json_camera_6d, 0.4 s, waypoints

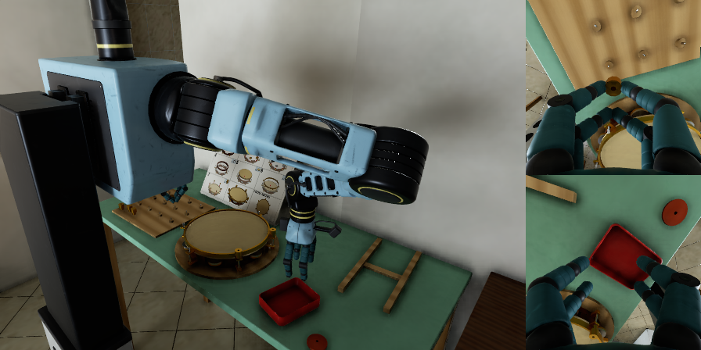R 93 223 869, 0 93 38, -33 36 -87, 56, tips 19 -36 131, 19 36 131, -19 35 131, -19 -36 131. L -312 79 1218, 0 93 38, 84 -20 50, 14, tips 19 15 130, 19 -15 132, -19 -7 128, -19 4 127. Base. Camera 651, 0 -92 -38
{"right": {"position": [0.093, 0.223, 0.869], "rotation": [0.943, 0.124, -0.308, -0.332, 0.357, -0.873], "gripper": 0.056, "thumb": [0.019, -0.036, 0.131], "index": [0.019, 0.036, 0.131], "middle": [-0.019, 0.035, 0.131], "ring": [-0.019, -0.036, 0.131]}, "left": {"position": [-0.312, 0.079, 1.218], "rotation": [-0.538, -0.316, 0.781, 0.843, -0.203, 0.499], "gripper": 0.014, "thumb": [0.019, 0.015, 0.130], "index": [0.019, -0.015, 0.132], "middle": [-0.019, -0.007, 0.128], "ring": [-0.019, 0.004, 0.127]}, "base": [0.000, 0.000, 0.000]}

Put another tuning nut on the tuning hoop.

{"right": {"position": [0.093, 0.224, 0.868], "rotation": [0.943, 0.125, -0.308, -0.333, 0.358, -0.873], "gripper": 0.055, "thumb": [0.019, -0.036, 0.131], "index": [0.019, 0.036, 0.131], "middle": [-0.019, 0.036, 0.131], "ring": [-0.019, -0.036, 0.131]}, "left": {"position": [-0.139, 0.084, 1.199], "rotation": [-0.531, -0.322, 0.784, 0.847, -0.206, 0.489], "gripper": 0.000, "thumb": [0.019, 0.003, 0.126], "index": [0.019, 0.005, 0.123], "middle": [-0.019, 0.001, 0.124], "ring": [-0.019, -0.004, 0.123]}, "base": [0.000, 0.000, 0.000]}
